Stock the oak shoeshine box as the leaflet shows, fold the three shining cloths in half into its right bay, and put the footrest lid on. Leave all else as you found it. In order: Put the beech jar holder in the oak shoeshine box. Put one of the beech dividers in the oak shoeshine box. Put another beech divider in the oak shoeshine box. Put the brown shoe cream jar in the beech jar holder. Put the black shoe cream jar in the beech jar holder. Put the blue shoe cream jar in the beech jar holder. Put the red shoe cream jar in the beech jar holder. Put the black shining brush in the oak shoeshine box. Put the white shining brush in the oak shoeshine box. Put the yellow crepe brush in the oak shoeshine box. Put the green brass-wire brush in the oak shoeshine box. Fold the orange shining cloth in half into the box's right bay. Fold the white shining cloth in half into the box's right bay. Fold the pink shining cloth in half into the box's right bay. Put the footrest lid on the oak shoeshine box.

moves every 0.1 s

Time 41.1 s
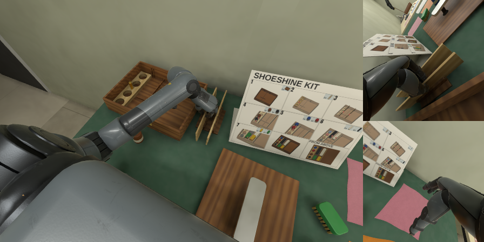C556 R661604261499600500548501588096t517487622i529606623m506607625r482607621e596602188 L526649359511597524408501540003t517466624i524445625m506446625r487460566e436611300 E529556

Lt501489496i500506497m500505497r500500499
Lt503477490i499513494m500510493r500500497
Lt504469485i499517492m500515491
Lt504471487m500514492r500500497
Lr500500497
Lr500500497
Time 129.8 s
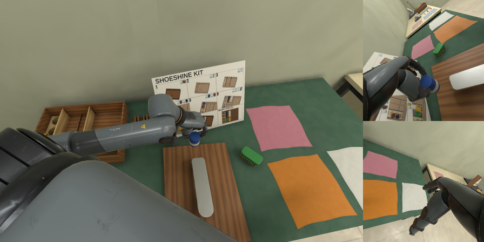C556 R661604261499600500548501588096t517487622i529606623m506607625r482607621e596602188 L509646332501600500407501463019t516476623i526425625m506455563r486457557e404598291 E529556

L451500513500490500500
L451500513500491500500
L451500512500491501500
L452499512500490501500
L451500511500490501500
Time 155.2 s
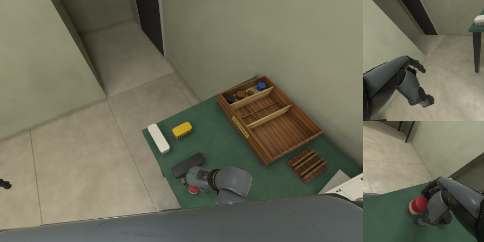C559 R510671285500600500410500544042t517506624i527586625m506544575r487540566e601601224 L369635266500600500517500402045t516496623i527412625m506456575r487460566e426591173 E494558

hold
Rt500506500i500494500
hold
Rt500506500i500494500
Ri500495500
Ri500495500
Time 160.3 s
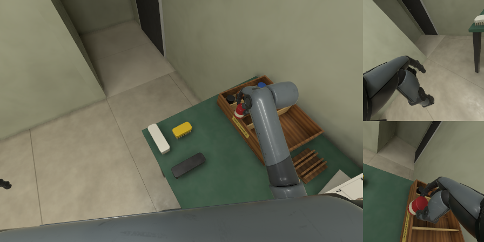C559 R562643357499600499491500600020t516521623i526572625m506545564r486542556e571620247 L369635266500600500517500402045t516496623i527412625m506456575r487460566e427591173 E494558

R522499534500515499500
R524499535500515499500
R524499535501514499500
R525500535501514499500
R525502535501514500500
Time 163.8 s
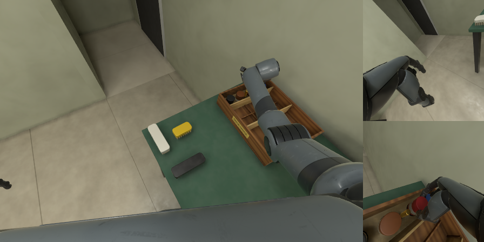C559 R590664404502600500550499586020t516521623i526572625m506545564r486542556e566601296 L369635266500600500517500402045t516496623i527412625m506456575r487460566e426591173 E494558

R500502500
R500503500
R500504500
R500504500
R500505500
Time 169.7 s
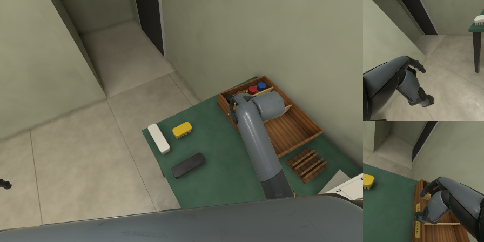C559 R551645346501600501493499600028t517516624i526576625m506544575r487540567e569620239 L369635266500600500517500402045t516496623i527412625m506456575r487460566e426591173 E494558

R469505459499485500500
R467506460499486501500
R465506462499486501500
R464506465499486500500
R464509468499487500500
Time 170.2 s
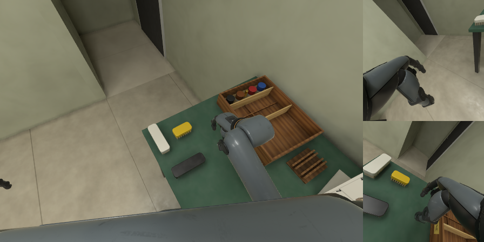C559 R533648326501600501467500594028t517516624i526576625m506544575r487540567e571617222 L369635266500600500517500402045t516496623i527412625m506456575r487460566e427591173 E494558

R463513470499489501500
R464515471499490501500
R467516474499491500500
R473515479500493500500
R479512484500494500500
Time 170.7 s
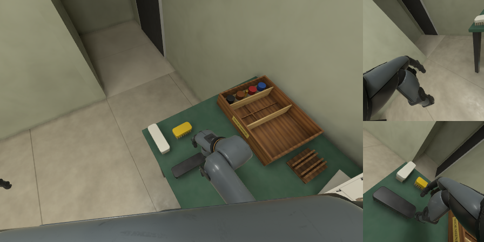C559 R516655313501600500453500588028t517516624i526576625m506544575r487540567e570614214 L369635266500600500517500402045t516496623i527412625m506456575r487460566e427591173 E494558

R487508490
R495504496
hold
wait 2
Ri500502501m500500501
Rt500494501i501509502m500501512
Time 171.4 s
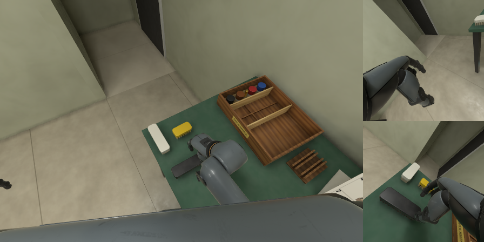C559 R514657311501600500451500587028t517516624i526577625m506544575r487540567e569614213 L369635266500600500517500402045t516496623i527412625m506456575r487460566e427591173 E494558

Rt500483501i501516502m500510532
Rt500477499i502523498m500538545
Rt501478497i502520496m500560536
Rm500545518
Rm500526502
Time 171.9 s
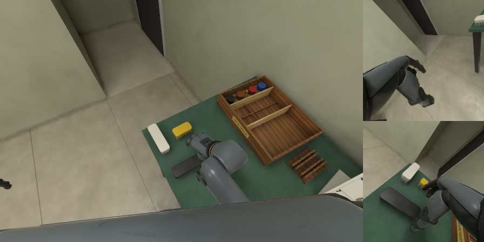C559 R514657311501600500451500587094t517489623i529604624m506595625r487540567e569614213 L369635266500600500517500402045t516496623i527412625m506456575r487460566e427591173 E494558

Ri500502500m500512499
hold
hold
Rm500501500
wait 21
R497502499t500510502i500497501m500496500
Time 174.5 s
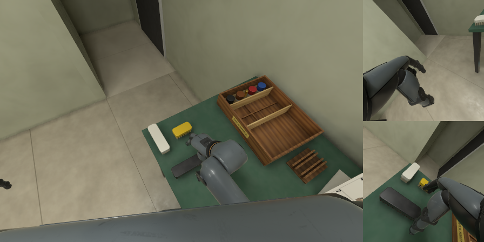C559 R514657311501600500451500587096t517487622i529606623m506607625r487540567e569614213 L369635266500600500517500402045t516496623i527412625m506456575r487460566e427591173 E494558

R493505497500499501500t500515502i499491501m500490500
R490508495t499516501i499489501m500488500
R489511494500500500500i499488500m500488500
R488513494t500503500i500495500m500495500
R489516494t500501500i500495500m500495500
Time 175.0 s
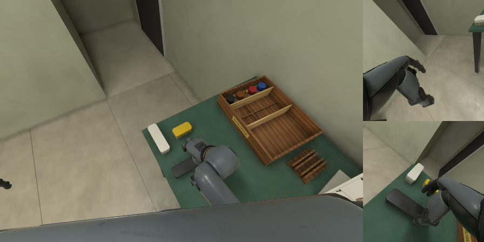C559 R509661309500600500451500587071t517505624i528592625m506593625r487540567e566614211 L369635266500600500517500402045t516496623i527412625m506456575r487460566e427591173 E494558

R491518495500500501500i500496500m500496500
R494518496
R496517496
R497516497e504501503
R498514499e506501505
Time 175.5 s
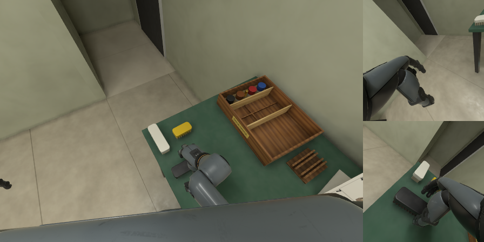C559 R505671306500600500451500587067t517505624i527588625m506589625r487540567e565614211 L369635266500600500517500402045t516496623i527412625m506456575r487460566e427591173 E494558

R500510500e502501503
R500505500e500500501
hold
hold
R500500500
Rt500502500i500497500m500497500
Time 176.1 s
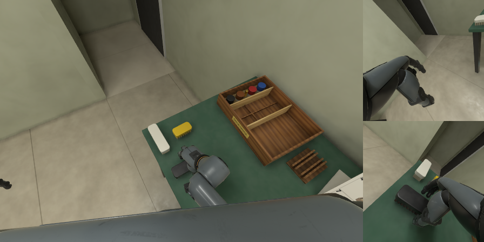C559 R505673306500600500450500587067t517505624i527588625m506589625r487540567e566614212 L369635266500600500517500402045t516496623i527412625m506456575r487460566e427591173 E494558

Rt500504500i500495500m500495500
Rt500504500i500495500m500495500
Rt500504500i500495500m500495500
Rt500504500i500495500m500495500
Rt500504500i500495500m500495500
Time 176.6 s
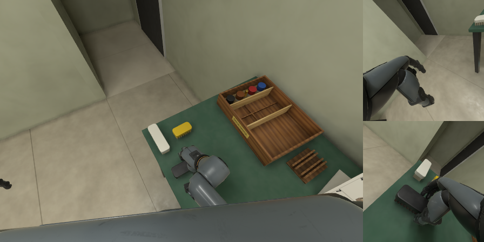C559 R505673306500600500450500587053t517511624i527580625m506581625r487540567e566614212 L369635266500600500517500402045t516496623i527412625m506456575r487460566e427591173 E494558

Rt500504500i500495500m500495500
Rt500504500i500495500m500495500
Rt500504500i500495500m500495500
Rt500504500i500499500m500495500
Rt500504500i500501500m500498500
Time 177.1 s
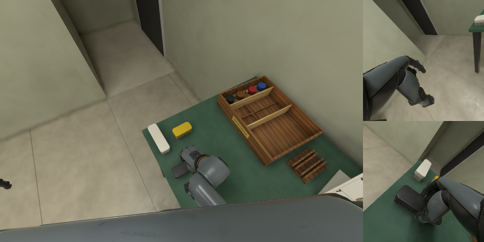C559 R505673306500600500450500587044t517515624i526576625m506575625r487540567e566614212 L369635266500600500517500402045t516496623i527412625m506456575r487460566e427591173 E494558

Rt500506499i500497499m500498499r500500499
Rt501513498i499493499m500494498r500500497
Rt501518497i499490499m500490497
Rr500500497
Rt501518496i499489498m500489497r500500497
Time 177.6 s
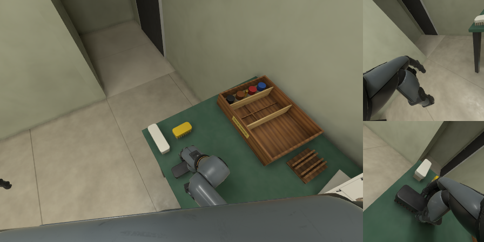C559 R505673306500600500450500587041t517517623i526574625m506574624r487541563e566614212 L369635266500600500517500402045t516496623i527412625m506456575r487460566e427591173 E494558

Rt501518497i499490498r500500497
Rr500500497
hold
R500498500t502519497m500491498r500501497
R500491500
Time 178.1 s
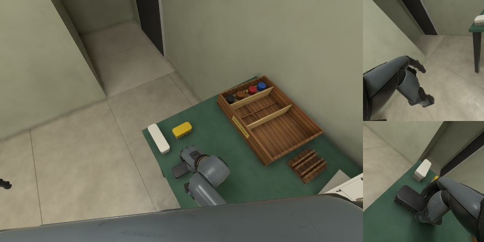C559 R505673306500600500451500587041t517517623i526574625m506574625r487541559e566614212 L369635266500600500517500402045t516496623i527412625m506456575r487460566e427591173 E494558

R500481500
R501472501r500501498
R502466502
R506468506
R513472511
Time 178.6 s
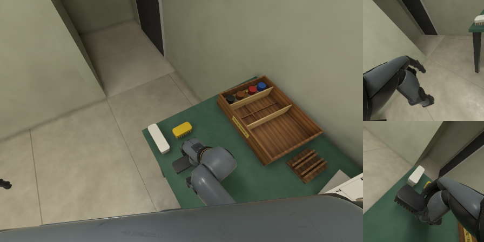C559 R507658308499600500451499587041t517517624i526574625m506574625r486542556e568614212 L369635266500600500517500402045t516496623i527412625m506456575r487460566e427591173 E494558

R524476520
R533478527
R539481533
R541485535500501500500
R540490533
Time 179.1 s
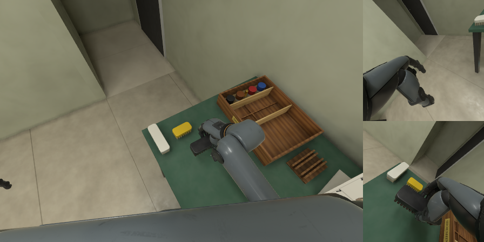C559 R526648323499600500451500587041t517517624i526574625m506574625r486542556e576616222 L369635266500600500517500402045t516496623i527412625m506456575r487460566e426591173 E494558

R538493531502501500500e513500518
R537495530503501501500
R536496529504501502500
R536497529504501502500
R536497530504501502500
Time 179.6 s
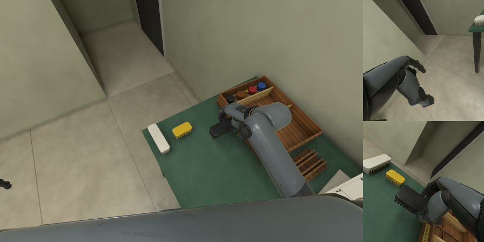C559 R545647339496600505452494587041t517517624i526574625m506574625r486542556e583615232 L369635266500600500517500402045t516496623i527412625m506456575r487460566e426591173 E494558

R536496530504501502500
R536497530504502501500
R537498530504502501500
R537498530504501502500e510496519
R537498530504501502500
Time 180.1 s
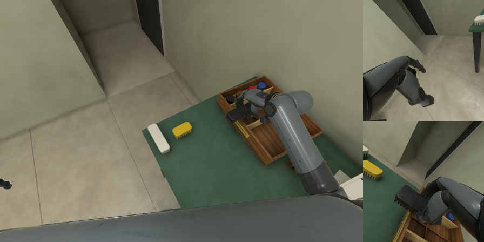C559 R564646356493599512454486588041t517517624i526574625m506574625r486542556e590612241 L369635266500600500517500402045t516496623i527412625m506456575r487460566e426591173 E494558

R536498530504501502500
R536499529504501502500
R536499529505501502500
R536501529505501502500
R536503528505501502500
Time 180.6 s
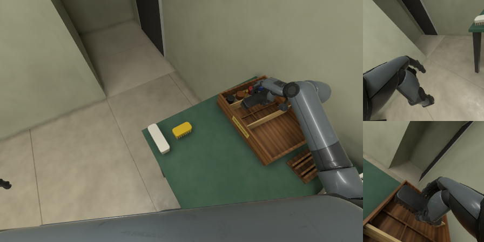C559 R583646372489598519455478587041t517517624i526574625m506574625r486542556e595608253 L369635266500600500517500402045t516496623i527412625m506456575r487460566e426591173 E494558

R537504528506500502500
R535505528505500502500
R533505526505501502500
R529506523504501501500
R523505517503501501500
